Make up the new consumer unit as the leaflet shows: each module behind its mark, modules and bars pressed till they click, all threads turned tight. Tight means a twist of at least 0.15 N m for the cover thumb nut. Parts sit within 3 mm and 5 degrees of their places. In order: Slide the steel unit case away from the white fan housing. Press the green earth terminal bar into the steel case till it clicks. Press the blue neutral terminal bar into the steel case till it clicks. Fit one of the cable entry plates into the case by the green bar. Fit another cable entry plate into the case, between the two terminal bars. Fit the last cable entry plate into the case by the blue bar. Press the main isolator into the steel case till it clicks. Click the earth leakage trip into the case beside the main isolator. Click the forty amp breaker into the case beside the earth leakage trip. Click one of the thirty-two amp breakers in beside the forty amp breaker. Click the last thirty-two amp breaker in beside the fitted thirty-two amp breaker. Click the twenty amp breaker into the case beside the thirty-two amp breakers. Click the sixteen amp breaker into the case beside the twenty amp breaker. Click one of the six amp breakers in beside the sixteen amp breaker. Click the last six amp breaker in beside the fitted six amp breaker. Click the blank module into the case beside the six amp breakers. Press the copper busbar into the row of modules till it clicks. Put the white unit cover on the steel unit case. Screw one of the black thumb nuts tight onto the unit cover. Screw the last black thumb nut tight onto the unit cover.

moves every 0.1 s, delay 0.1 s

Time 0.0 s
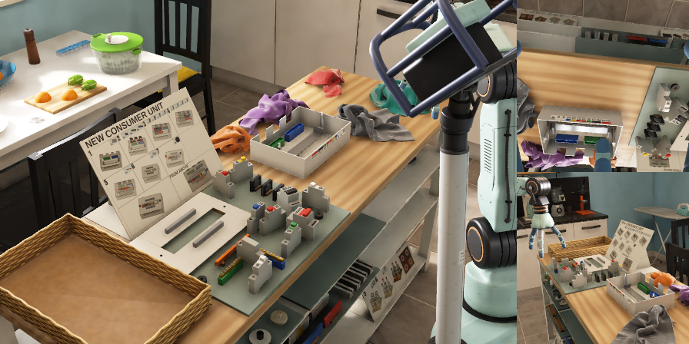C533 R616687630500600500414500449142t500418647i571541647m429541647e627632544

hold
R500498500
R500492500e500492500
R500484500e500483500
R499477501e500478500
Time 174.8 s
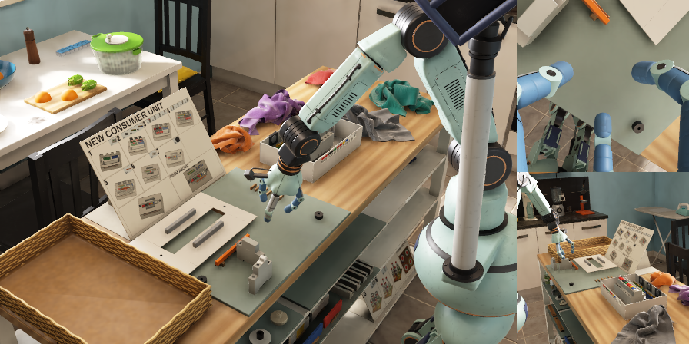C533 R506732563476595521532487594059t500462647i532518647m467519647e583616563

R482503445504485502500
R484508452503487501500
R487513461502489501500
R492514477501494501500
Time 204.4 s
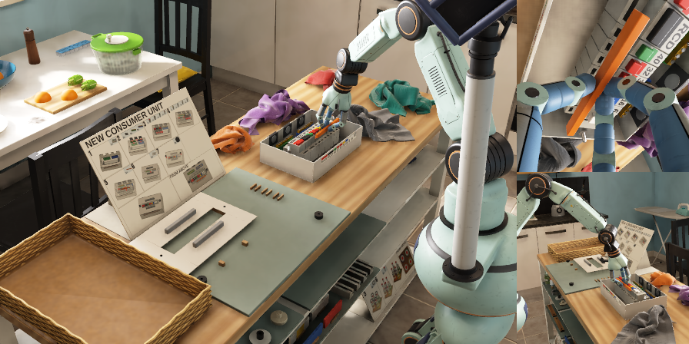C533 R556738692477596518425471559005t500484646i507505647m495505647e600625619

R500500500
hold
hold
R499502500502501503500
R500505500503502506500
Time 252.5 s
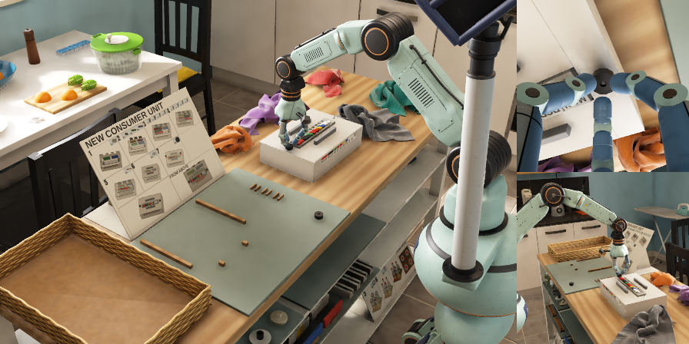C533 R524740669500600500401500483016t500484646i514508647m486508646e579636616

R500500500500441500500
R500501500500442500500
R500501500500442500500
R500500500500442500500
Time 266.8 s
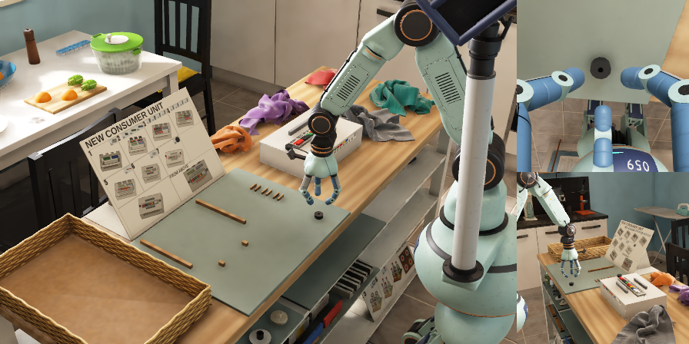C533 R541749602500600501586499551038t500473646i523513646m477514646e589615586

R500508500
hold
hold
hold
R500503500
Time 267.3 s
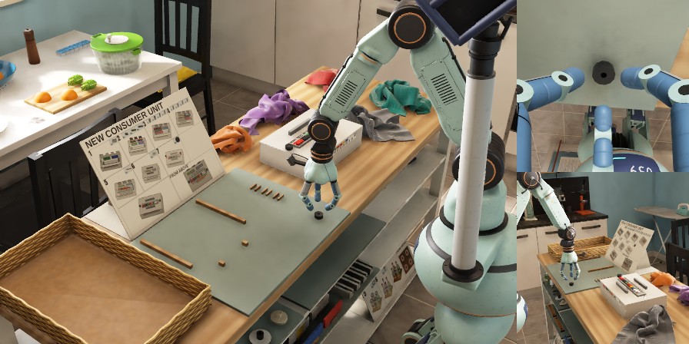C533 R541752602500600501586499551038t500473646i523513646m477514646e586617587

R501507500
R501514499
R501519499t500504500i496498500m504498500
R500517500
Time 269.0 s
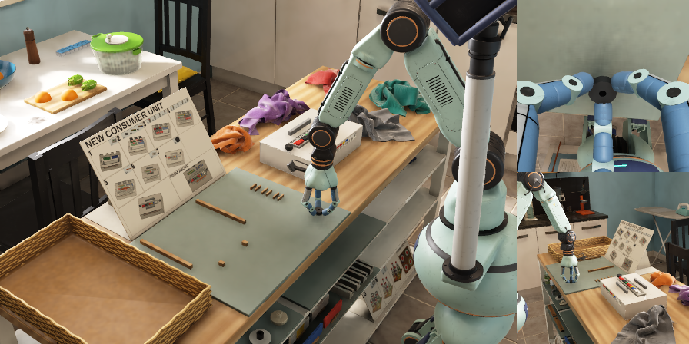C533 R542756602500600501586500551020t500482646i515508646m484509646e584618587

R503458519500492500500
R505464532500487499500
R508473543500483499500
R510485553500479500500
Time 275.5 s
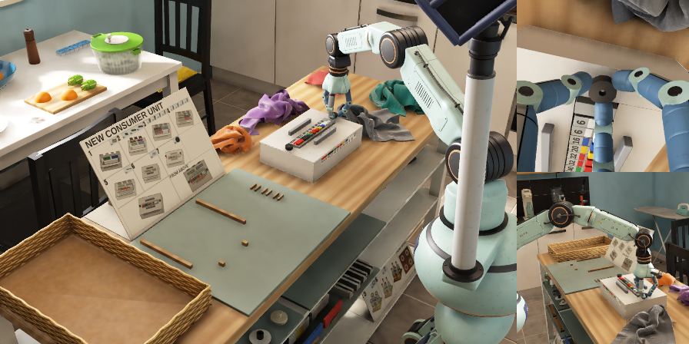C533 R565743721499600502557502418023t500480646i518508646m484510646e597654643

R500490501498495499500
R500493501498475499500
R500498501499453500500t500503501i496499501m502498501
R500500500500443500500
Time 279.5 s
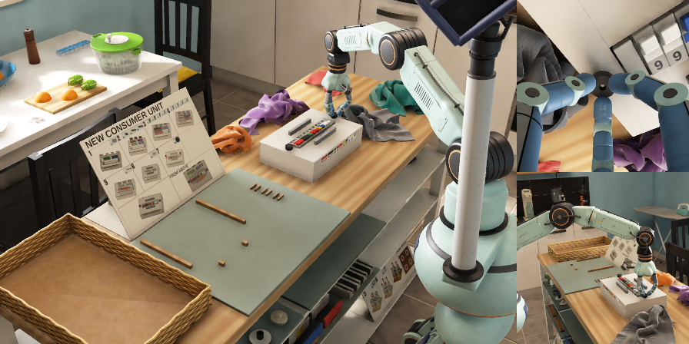C533 R565741721500600500409500541015t500484647i513507646m486508646e596655644

R500505500500560500500
R500505500499559500500
R500505500499559500500i502503503
R500505500500560500500
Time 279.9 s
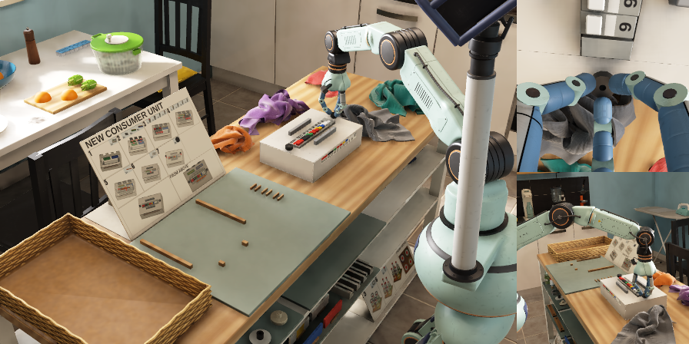C533 R565741721500600500475500597015t500484647i513507646m486508646e596655644

R500505500500560499500i503503503
R500505500499560499500
R500505500499560500500
R500506500500560500500i504504502
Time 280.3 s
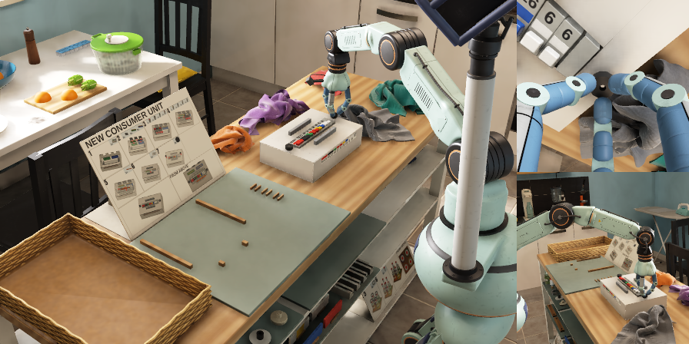C533 R565741721500600500560500580015t500484647i512507646m485508647e596655644

R500505500500560499500m501500500
R500505500499560500500
R500505500499561500500i504504502
R500504500500560500500i502501501
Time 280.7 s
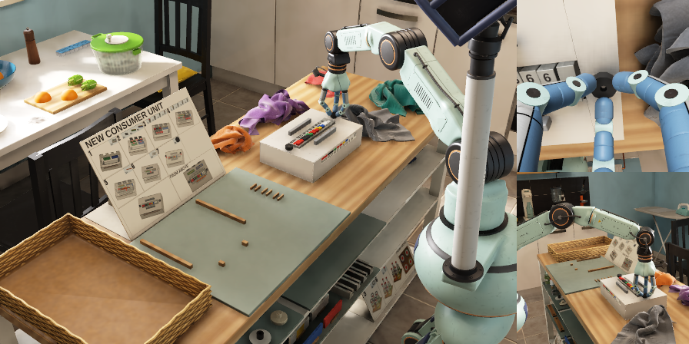C533 R565741721500600500600500503018t500485646i516511648m487509646e596655644

R500504500500560499500i499499499m500498501
R500504500499561499500i497497498
R500504500500555500500m499497501
R501504500500535500500i497497498
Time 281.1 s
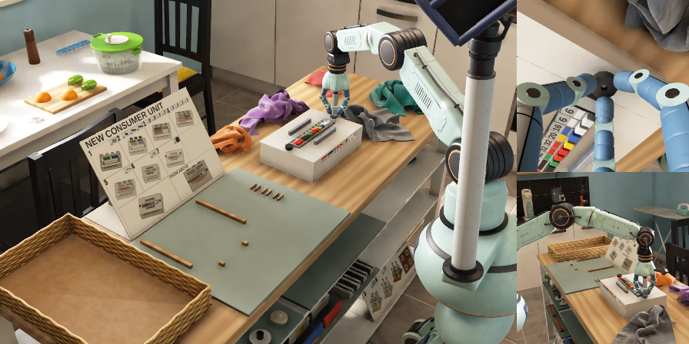C533 R565741721500600500567500426017t500485646i516510648m487509647e596655644

R501504500500513500500t500499500i496497498
hold
Rm499497500
R500504500499501499500i497498499
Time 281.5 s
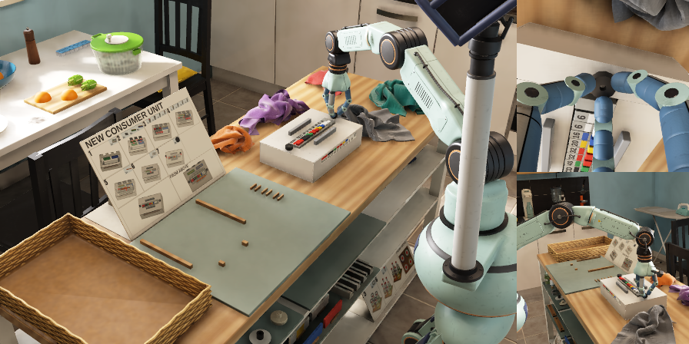C533 R565741721499600500558501419017t500484646i515508647m487508647e597655644

R500500500i496498499m498497500
R499497500500497500500
R499497501500476500500m499499500
R500498500500453500500m500501499
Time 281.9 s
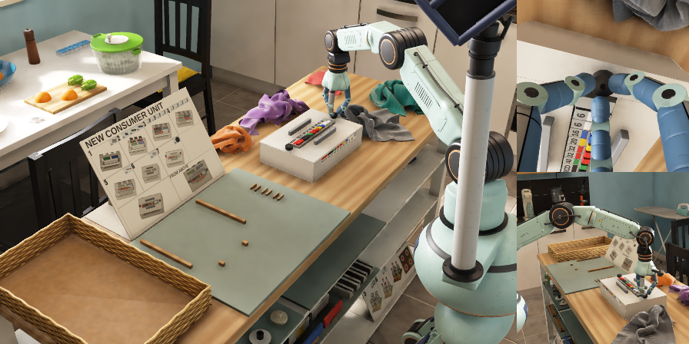C533 R565740721500600500570500429015t500484646i512507646m485506647e596655644

R500500500500443500500i501500500m501502500
R500500500500442500500i502501500m501502500
R500500500500442501500
R501500500500442501500
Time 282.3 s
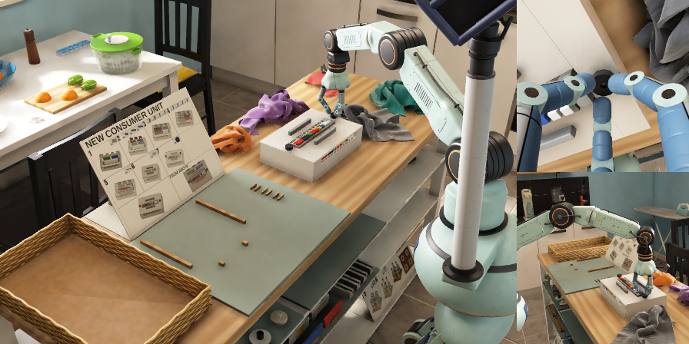C533 R565740721500600500600500509016t500484646i513507646m486508647e596655644

R501500500500441500500
R500500500500441500500
R500500500500442500500
R500500500500442500500
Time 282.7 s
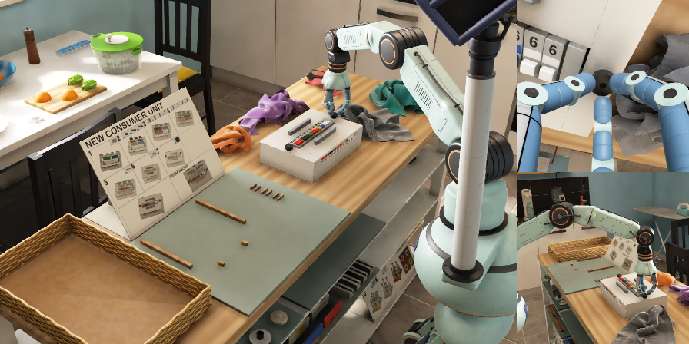C533 R565740721500600500555500583016t500484646i514508646m486508647e596654643

R500500500500442500500
R500501500499441500500
R500501500499441500500
R500500500500441501500
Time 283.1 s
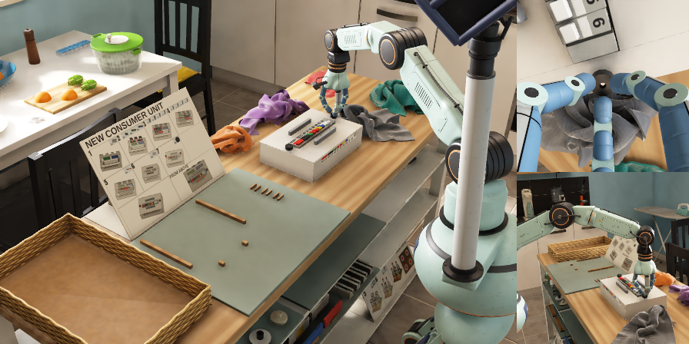C533 R565740721500600499470501595016t500484646i514508646m486508647e596655644

R500500500500441501500
R500500500500442500500
R500500500500442500500
R500500500500441500500
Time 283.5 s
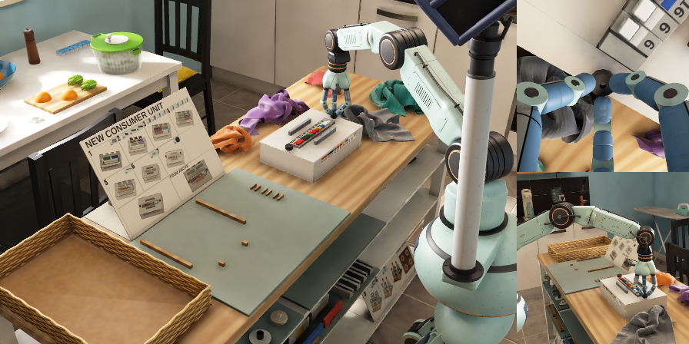C533 R565740721500600499407500536016t500484646i514508646m486508647e597655644

R500500500500441500500
R500500500500442500500
R500500500500442500500
R500500500500441501500
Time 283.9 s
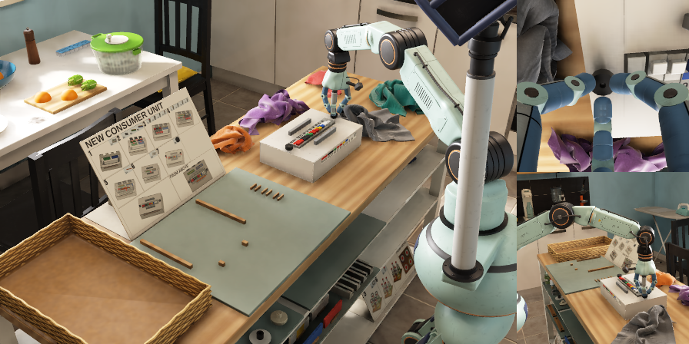C533 R565740721500600499414500449016t500484646i514508646m486508647e596655644

R500500500500442501500
R500500500500441500500
R500500500500441500500
R500501500500445500500
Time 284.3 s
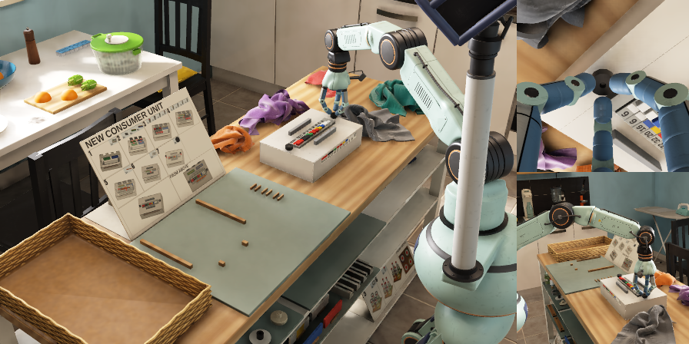C533 R565740721500600499486499401016t500484646i514508646m486508647e596655644

R500505500500466500500
R500508500500493500500
R500506500500523500500
R500505500500547500500i500500501
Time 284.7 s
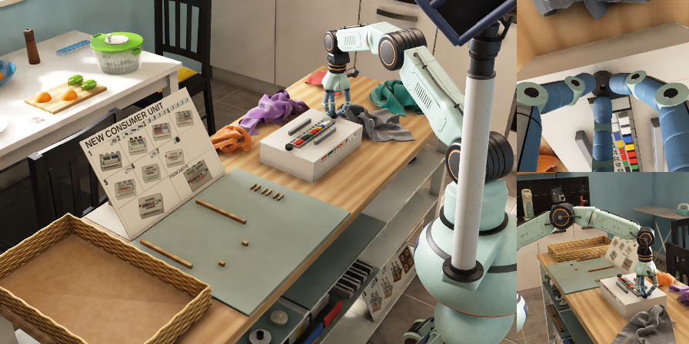C533 R565741721500600499509499400016t500484646i514507646m487508646e596655644

R500505500500557500500t500501500i500501501
R500505500500561500500t500502499i498500499m502498499
R500505500500561499500t500505498i494498497m506496497
R500505500499560499500
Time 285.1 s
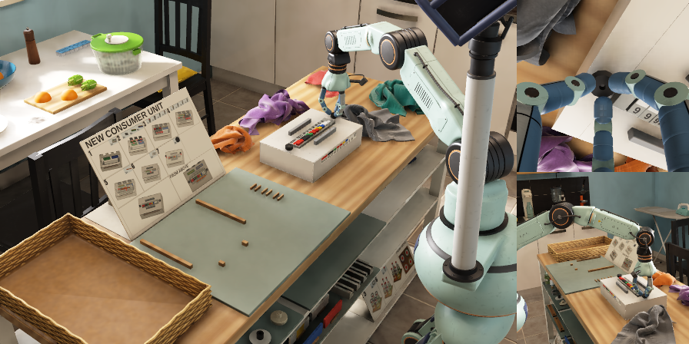C533 R565741721500600500424500435015t500484646i514506645m487508646e596655644

R501505500499560500500t500505498i493498498m507496497
R501505500500559500500t500505498i493498497m507495497
R501505500500561499500i492497496m508495496
R500505500499560499500t500505498i491496496m509494496
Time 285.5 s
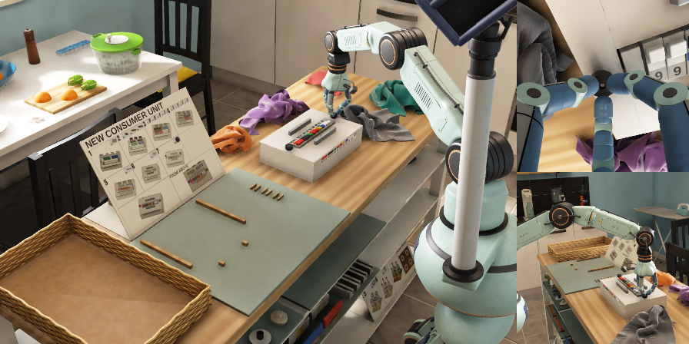C533 R565741721500600500402500520011t500487645i513506645m488507645e596655644

R500505499499560500500
R501505499499559500500
R500505499499560500500
R500505499499560500500t500504498i492497497m507495496
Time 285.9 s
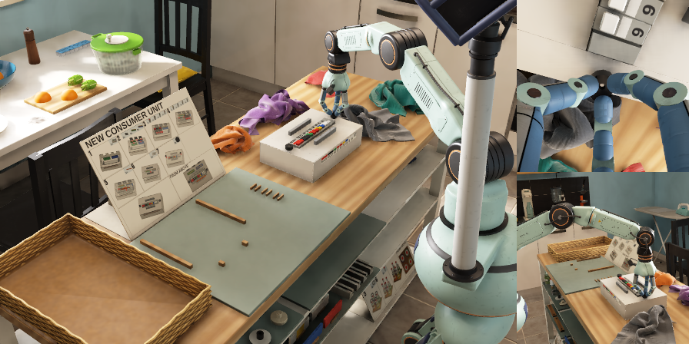C533 R565741721500600500454500589011t500487645i513506645m488507645e596655644

R500505499499560500500t500503498i493498497m506496497
R500505499499559499500t500503499i494499498
R499505499499560499500t500502499i495499498m505497498
R499505499500561500500t500503498i494498497m506496497
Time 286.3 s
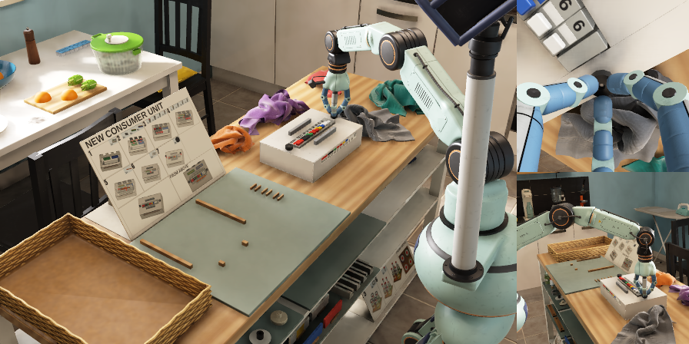C533 R565741721500600500541500591011t500487645i513506645m488507645e596655644

R499505499500560500500
R499505499499559500500t500503499
R499505499499560500500t500505498i492497496m508495496
R498505500500561500500i491497496m509495496
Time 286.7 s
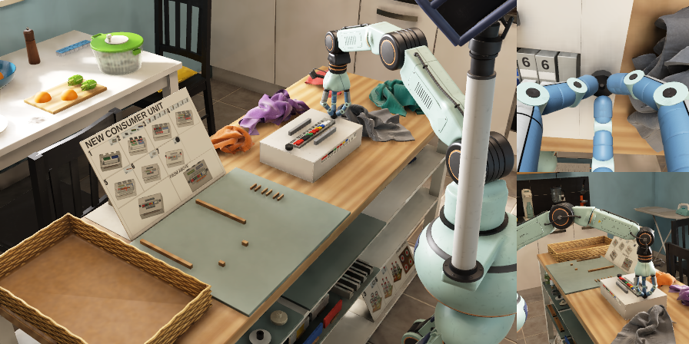C533 R565741721500600500597500525011t500487645i513506645m488507645e597655644

R498505500500560500500t500506498
R499505500500560500500i491496496
R499505500500560500500
R499505501500557500500t500504498i492497497m508495496
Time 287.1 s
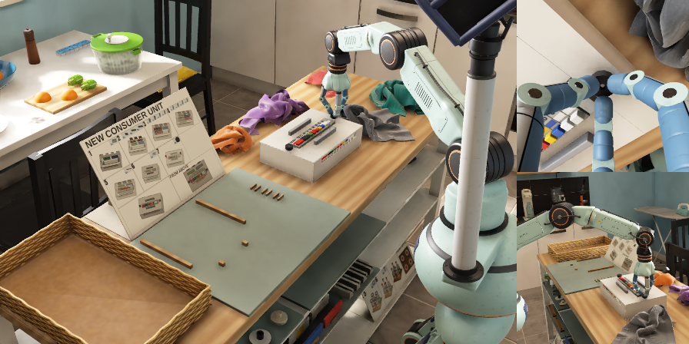C533 R565741721500600500580500440011t500487645i513506645m488508645e596655644

R499505501499535500500t500502498i494498497m506495497
Rt500501499i495498498m505496498
R500505501500503500500i496499498m504497498
Rt500503499i493497497m507495497
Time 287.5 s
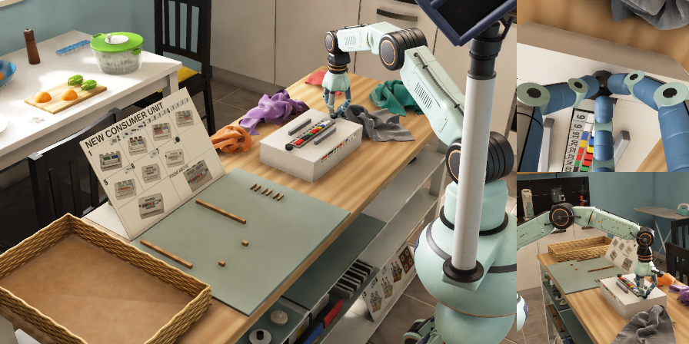C533 R565741721500600500558500419011t500487645i513506645m488508645e596655644

Rt500505498i491496496m509494496
Rm509494495
R500501500
R500498500500497500500t500504498i492497496m508495496
R500497500500476500500t500503498i493497497m507495496
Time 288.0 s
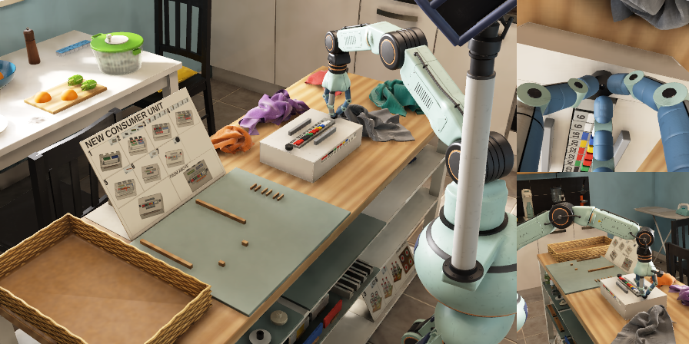C533 R565741721500600500560500420011t500487645i512506645m488507646e597655644

R499497500500453500500t500503499i494498498m506496497
R499498500500443500500t500502499i495498498m506497497
R500499500500442500500t500495502i502500501m498502501
R500500500500441500500
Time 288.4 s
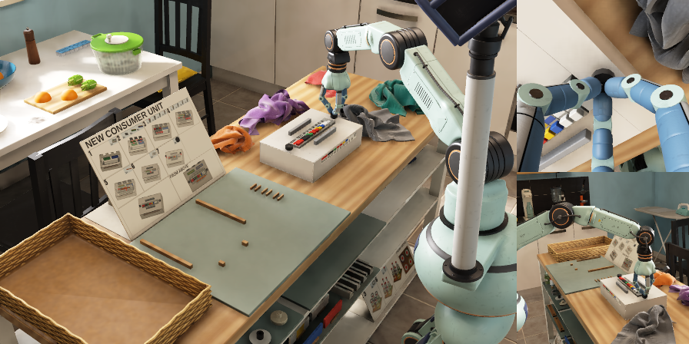C533 R565740721500600500597500475004t500489644i508505644m492504643e596655644

R500500500500453501500t500496502
R500500500500476501500i502501501
hold
hold
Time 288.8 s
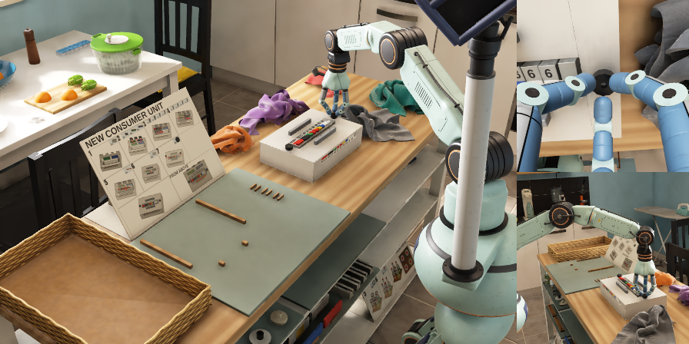C533 R565740721500600500596500529015t500484647i514508647m487508646e597654643

R500500500500485500500
R501500500500470500500
R501499500500466500500
R501499500500464500500
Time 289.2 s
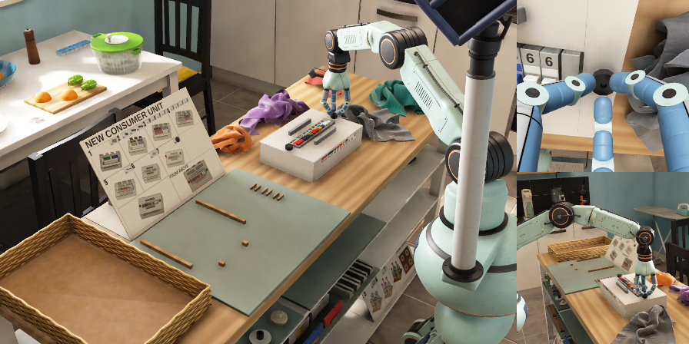C533 R565740721500600500580500561016t500484647i514508647m487508646e597654643

R501500500500455500500
R501500500500446500500
R500500500500442500500
R500500500500441500500
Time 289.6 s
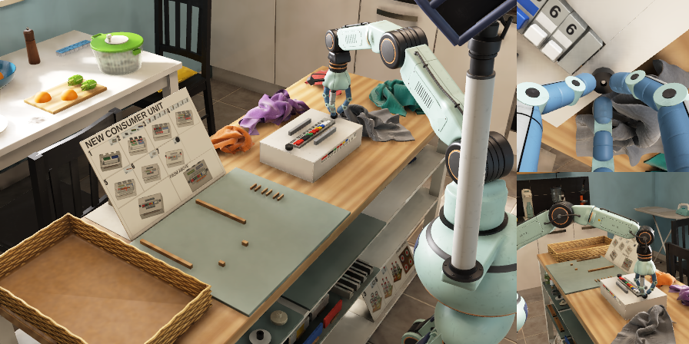C533 R565740721500600500513500599016t500484647i514508647m487508646e597654643

R500500500500442500500
R500500500500442500500
R500500500500442500500
R500500500500441500500
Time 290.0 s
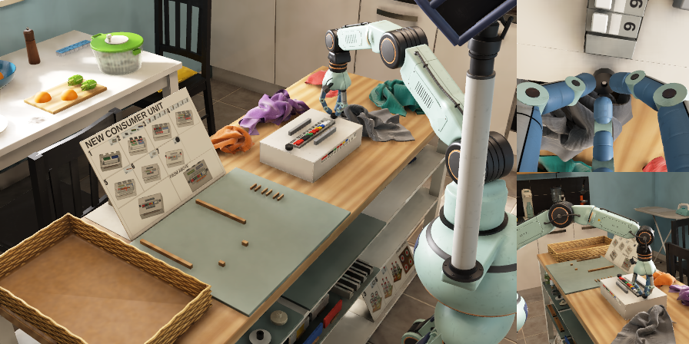C533 R565740721500600500441500580016t500484647i514508647m487508646e597654643

R500500500500441500500
R500500500500442500500
R500500500500442500500
R500500500500442500500
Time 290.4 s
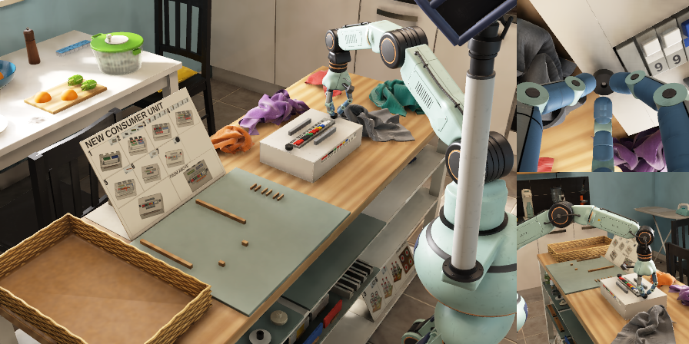C533 R565740721500600500400500492016t500484647i514508647m487508646e597654643

R500500500500442500500
R500500500500442500500
R500501500500442500500
R500501500500441500500
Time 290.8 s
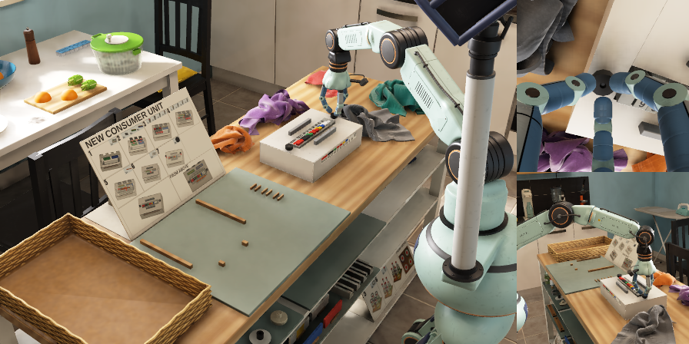C533 R565740721500600500444500417016t500484647i514508647m487508646e597654644

R500500500501441500500
R500500500501446500500
R500504500500467500500
R499507500500493500500
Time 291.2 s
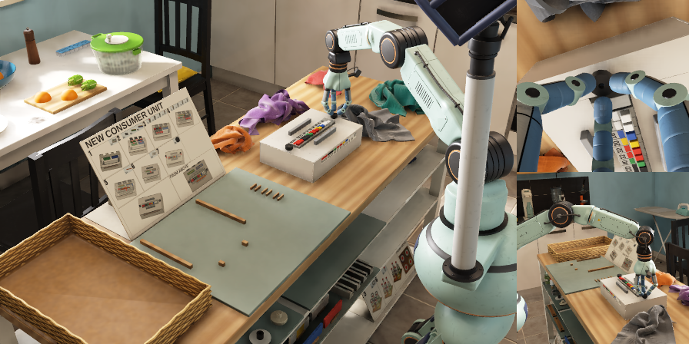C533 R565740721500600500514500401016t500484647i514508647m486508646e597654644

R500506500500523500500
R500504500500547500500
R501504501500558500500m498499502
R501504501500560500500i500501500
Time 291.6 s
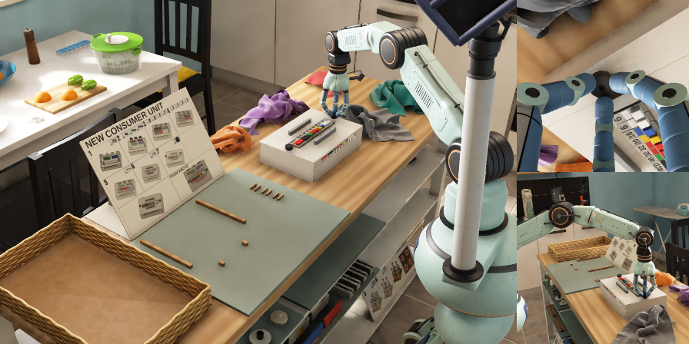C533 R565741721500600501458500409015t500484647i514508647m488509645e597654643

R501504500499560500500m497499502
R501504500499560500500m497498502
R501504501499560499500
R501504500499560499500m496498502
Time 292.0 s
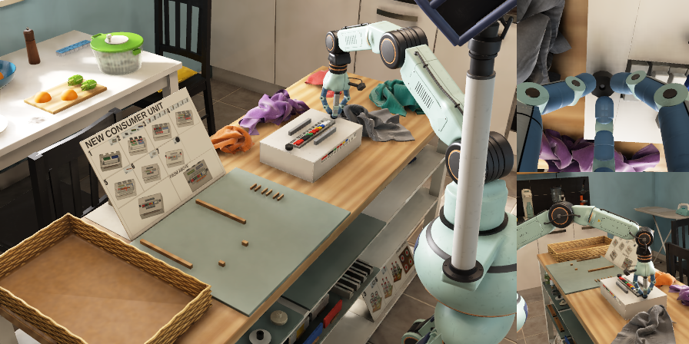C533 R565741721499600500403500475015t500484647i514508647m488509646e597654644

R501505500500560499500
R501505500500560500500m495498502
R501505500499560500500
R501504500499561500500
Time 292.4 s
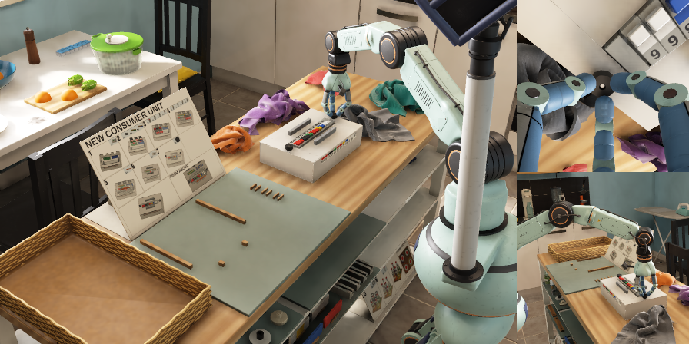C533 R565741721500600501420499560015t500484647i514508647m488509646e597654643

R501505500499560500500m494497502
R501504500499560500500
R501504499499561500500m493498503
R501505499499559500500
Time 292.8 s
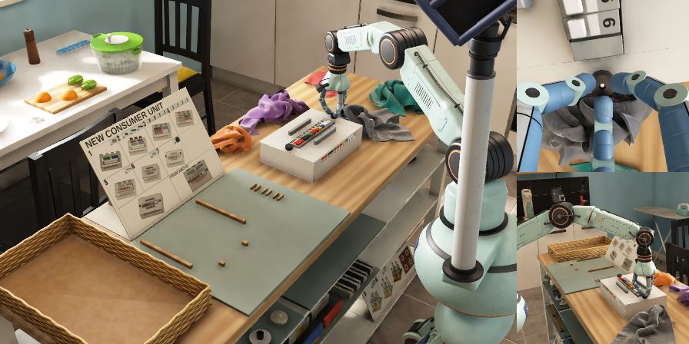C533 R565741721500600501498499600015t500484647i514508647m488508646e596654643

R501505499499560500500
R501505500499559500500m493499503
R500505500500560500500m492499503
R500505499500561500500
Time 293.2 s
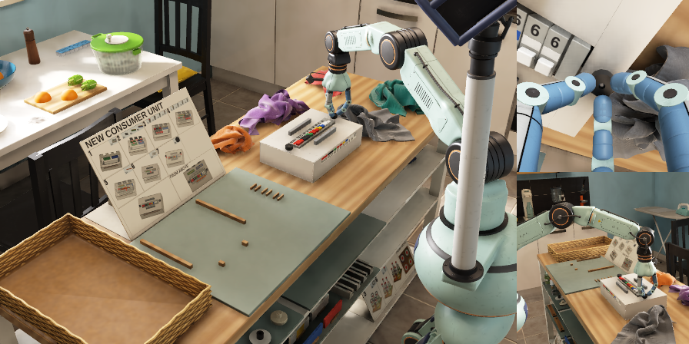C533 R565741721500600501576499564015t500484647i514508647m487506646e596655644

R500505499500560500500
R500505499500559501500m492501503
R500505500500560501500
R500505500499561500500
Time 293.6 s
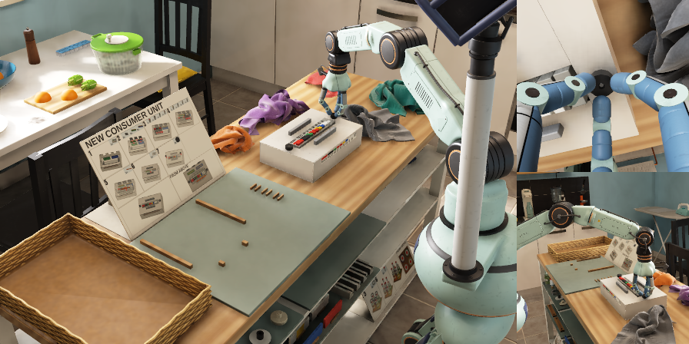C533 R566741721500600501598500481015t500484647i514508647m487506646e597654644

R499505500500560500500m492502503
R499505500500556500500t500501500
R500505500500535500500m492502503
Rm493503503
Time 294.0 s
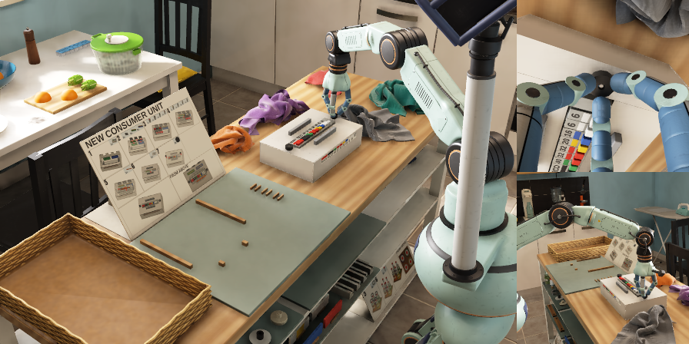C533 R565741721500600500559500419019t500485646i514509647m481508648e597655644

R500503500m503501499
Ri500499500m506500498
R501502500t500499501m506499498
R501499500
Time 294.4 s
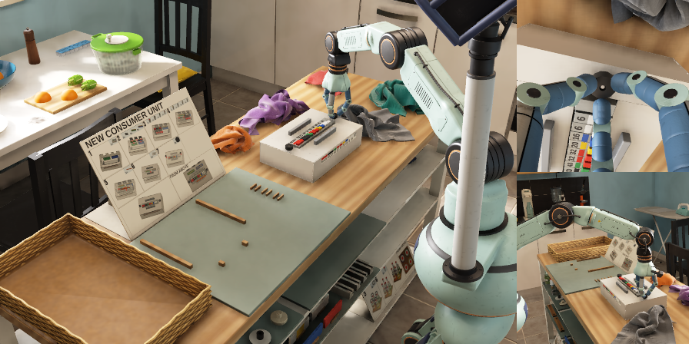C533 R565741721500600501558501419017t500485646i514509647m484509648e597654643

R501496500499497500500t500498501
R500496500500476500500
R500498500500454500500
R500500500500444500500t500500499
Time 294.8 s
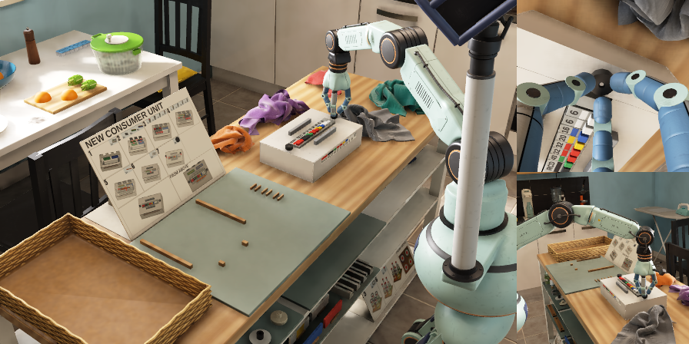C533 R565740721500600500583500445017t500483647i514508647m486508647e597654643

R500500500500442500500
R500500500500442500500
R500500500500441500500
R500500500500441500500
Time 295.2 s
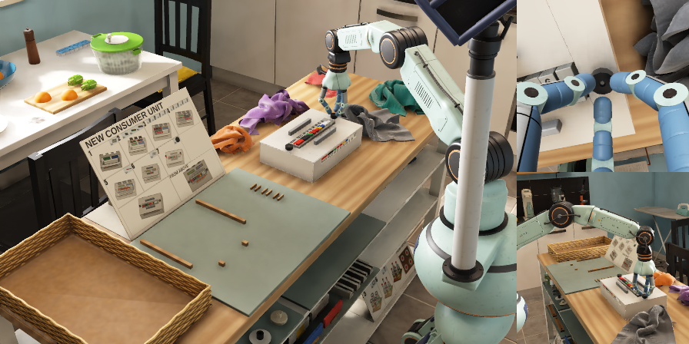C533 R565740721500600500595500531017t500484646i514508647m486508647e597654643

R500500500500442500500
R500500500500442500500
R500501500500442500500
R500501500500442500500
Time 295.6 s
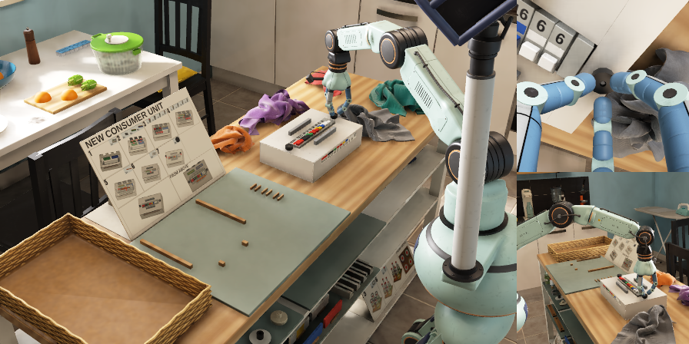C533 R565740721500600500535500594017t500484646i514508647m486508647e597654643

R501500500500442500500
R501500500500442500500
R500500500500442500500
R499500500500442500500
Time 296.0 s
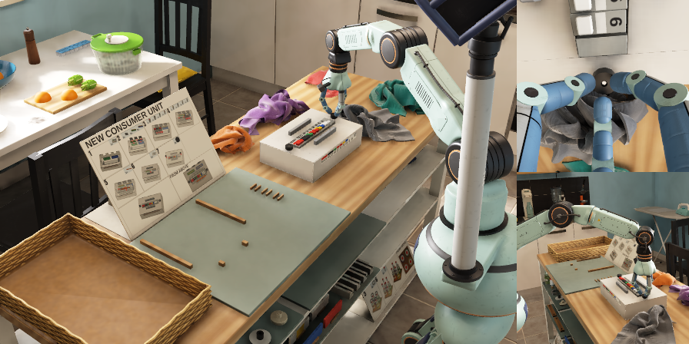C533 R565740721500600500449500586017t500484646i514508647m486508647e597654643

R500500500500442500500
R500500500500442500500
R500500500500441500500
R500500500500441499500
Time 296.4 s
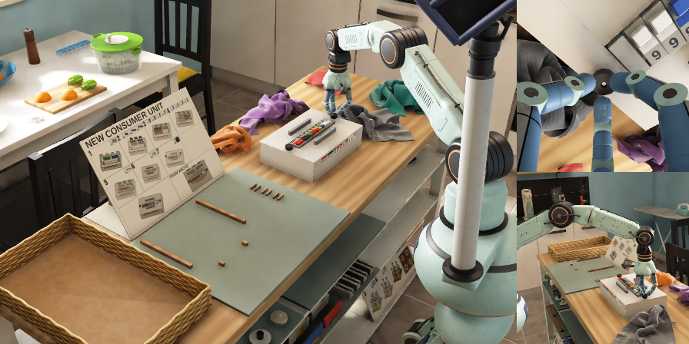C533 R565740721500600500401500514017t500484646i514508647m486508647e597654643

R500500500500442499500
R500500500500441500500
R500500500500441500500
R500500500500441500500
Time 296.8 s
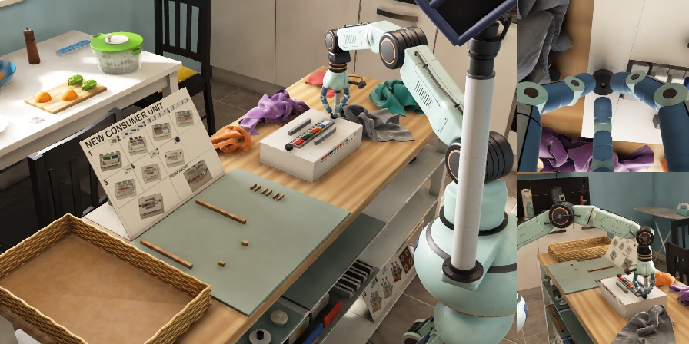C533 R565740721500600500420500441017t500484646i514508647m486508647e597654643

R500501500500441500500
R500501500500441500500
R500501500500446500500
R500504500500467500500
